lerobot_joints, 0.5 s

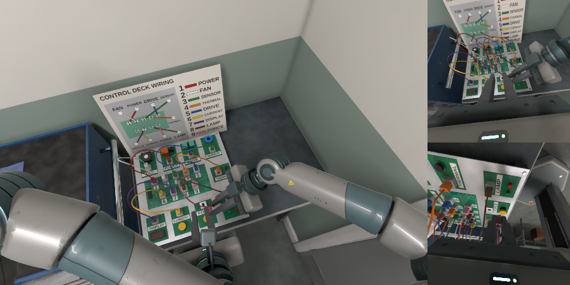R joints 114 58 -123 113 -44 54 109, 498 -197 98, -16 62 -77, -97 -25 0, 15. L joints 124 -18 -95 110 -94 99 138, 453 -167 219, 69 17 -70, 24 -97 0, 22. Torso joints 590. Base. Camera 335 -225 805, 49 2 -87, -4 -100 -5
{"right_j1.pos": 113.7, "right_j2.pos": 57.6, "right_j3.pos": -123.1, "right_j4.pos": 113.5, "right_j5.pos": -44.1, "right_j6.pos": 54.4, "right_j7.pos": 108.7, "right_grip.pos": 11, "left_j1.pos": 124.0, "left_j2.pos": -17.6, "left_j3.pos": -95.0, "left_j4.pos": 109.6, "left_j5.pos": -94.1, "left_j6.pos": 99.3, "left_j7.pos": 138.2, "left_grip.pos": 17, "t1.pos": 590.3, "forward.pos": 0.0, "left.pos": 0.0, "turn_left.pos": 0.0}

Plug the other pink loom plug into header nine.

{"right_j1.pos": 110.9, "right_j2.pos": 52.6, "right_j3.pos": -122.1, "right_j4.pos": 109.2, "right_j5.pos": -43.0, "right_j6.pos": 52.1, "right_j7.pos": 108.2, "right_grip.pos": 0, "left_j1.pos": 132.0, "left_j2.pos": -17.9, "left_j3.pos": -86.7, "left_j4.pos": 106.5, "left_j5.pos": -85.4, "left_j6.pos": 102.7, "left_j7.pos": 135.2, "left_grip.pos": 17, "t1.pos": 590.4, "forward.pos": -0.1, "left.pos": 0.2, "turn_left.pos": 0.0}
